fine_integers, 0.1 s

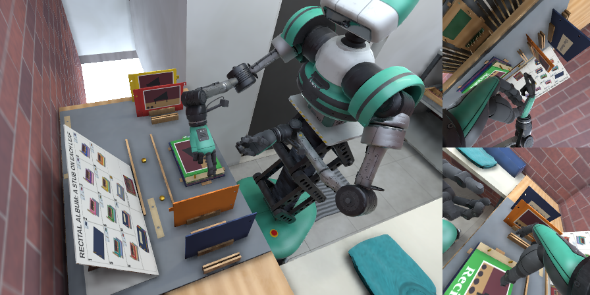R 500 40 126, -1 -1 -100, 0 100 -1, 96, tips 15 -11 123, 24 105 125, 6 106 125, -10 40 66, -22 39 60. L 375 54 190, 86 0 51, -51 -1 86, 10, tips 15 -34 124, 24 -60 126, 6 -59 125, -10 -41 66, -21 -39 60. Base. Camera 749 591 868, -32 -59 -74, -92 37 11
50026,4031,12620,22,-31281,173,9600,1519,-1115,12336,2362,10471,12467,641,10567,12541,-979,4011,6605,-2160,3943,5966,37471,5423,18954,8107,8081,14257,1022,1513,-3419,12441,2352,-5958,12565,633,-5925,12537,-977,-4053,6635,-2138,-3932,5998,0,0,0

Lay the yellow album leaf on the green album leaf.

50031,2160,13484,-1707,-30650,-115,7850,1519,143,12451,2359,9199,12537,637,9361,12545,-983,4009,6614,-2140,3925,5914,37611,5161,18882,8107,8080,14257,2531,1515,-2643,12439,2351,-6739,12564,633,-6713,12535,-977,-4053,6642,-2121,-3934,6006,2,6,3
